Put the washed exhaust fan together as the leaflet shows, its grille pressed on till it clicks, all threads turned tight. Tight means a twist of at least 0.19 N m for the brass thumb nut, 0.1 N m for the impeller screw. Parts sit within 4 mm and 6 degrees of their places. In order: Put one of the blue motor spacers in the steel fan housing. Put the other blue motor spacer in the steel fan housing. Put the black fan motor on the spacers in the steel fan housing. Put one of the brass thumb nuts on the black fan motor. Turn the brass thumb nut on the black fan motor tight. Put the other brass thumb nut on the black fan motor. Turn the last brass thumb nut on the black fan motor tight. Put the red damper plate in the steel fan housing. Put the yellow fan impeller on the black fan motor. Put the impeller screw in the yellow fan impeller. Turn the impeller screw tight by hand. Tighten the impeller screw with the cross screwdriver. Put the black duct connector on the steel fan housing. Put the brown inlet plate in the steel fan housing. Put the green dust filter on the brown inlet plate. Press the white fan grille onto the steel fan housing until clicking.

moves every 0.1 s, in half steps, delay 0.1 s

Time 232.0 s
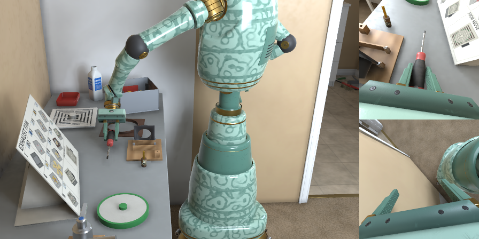C525 R591703765535594506458521412110e633621736 L433693618503571430400498493032e463598622

L489444571525488513500
L488448579529486515500
L488452581531484515500
L488452581533484514500
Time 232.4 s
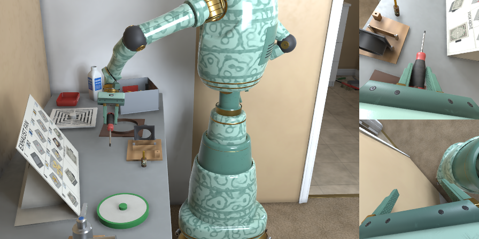C525 R591703765535594506458521412110e633621736 L431683632502583444402491484032e462591618

L488452581533486514500
L488452579531486515500
L488450581531486515500
L488450581531486515500e498474494
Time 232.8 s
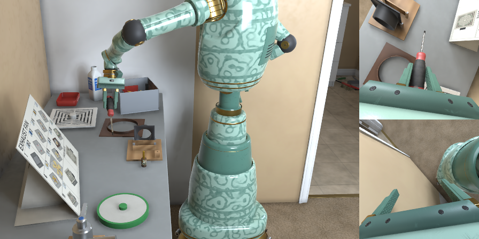C525 R591703765535594506458521412110e633621736 L429673649497593465405486471032e462585615

L488450581533486514500
L486450581533486514500
L486450581531486515500
L486448581531486515500
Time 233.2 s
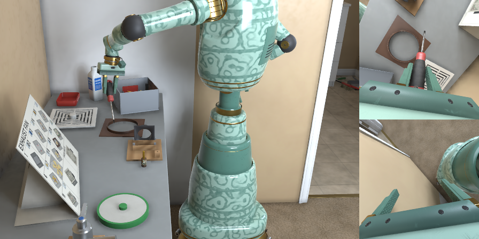C525 R591703765535594506458521412110e633621736 L426663667489598487411484457032e461581613

L486448581533486514500
L486448579531486515500
L486446579531486515500
L486446579531488515500
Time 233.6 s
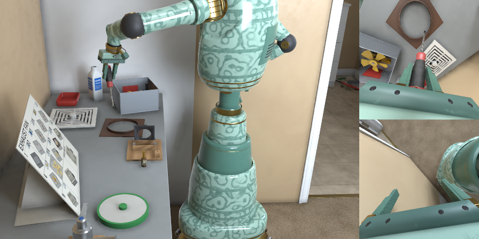C525 R591703765535594506458521412110e633621736 L422652684478597507418486444032e460579614

L486446579533488516500
L486446579533486516500
L486446579533486514500
L486446579531486515500
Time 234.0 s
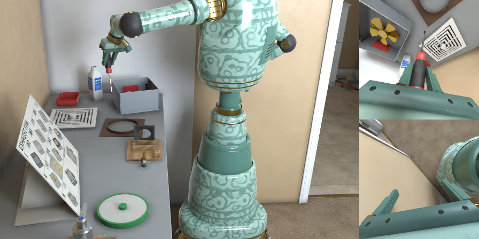C525 R591703765535594506458521412110e633621736 L419640701465590527426491434032e459579617

L487448573529486515500e489498523
L489452565527488513500
L492466544518492509500
L495478526512496505500
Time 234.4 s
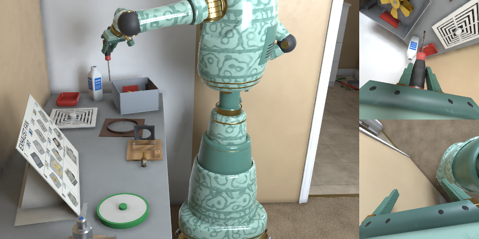C525 R591703765535594506458521412110e633621736 L416630716454579540433499426032e457579622

L499490512
L500496504
hold
hold
B496500496
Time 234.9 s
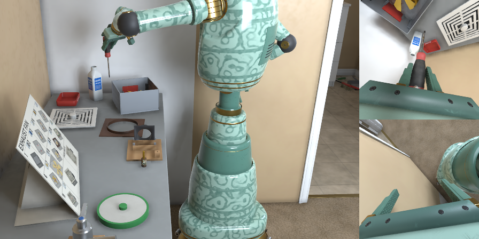C525 R591703765535594506458521412110e633621736 L416628718452577543434500425032e456579624

B484499485
B468499470
B455499458
B449499453
